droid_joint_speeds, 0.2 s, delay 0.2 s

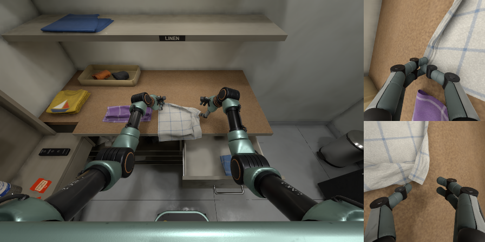R joints 35 -3 67 19 -75 6, 697 -126 850, 43 36 -83, 90 -17 39, 51, tips 0 -35 145, 12 33 147, -12 33 147. L joints 39 -4 52 16 -51 4, 763 129 831, 63 -29 -72, -78 -23 -59, 0, tips 0 0 142, 12 -1 145, -12 -2 144. Torso joints 705. Base. Head 0 52. Camera 130 0 1460, 61 0 -79, 0 -100 0

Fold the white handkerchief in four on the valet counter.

[0.02, 0.04, 0.09, 0.05, -0.13, -0.02, 0.60, 0.000, 0.000, 0.000, 0.000, 0.000, 0.000, 0.000, 0.000, 0.000, 0.00, 0.00, 0.00, 0.00, 0.00, 0.00, 1.00, 0.000, 0.000, 0.000, 0.000, 0.000, 0.000, 0.000, 0.000, 0.000, 0.000, 0.000, 0.000, 0.00, 0.00, 0.00]
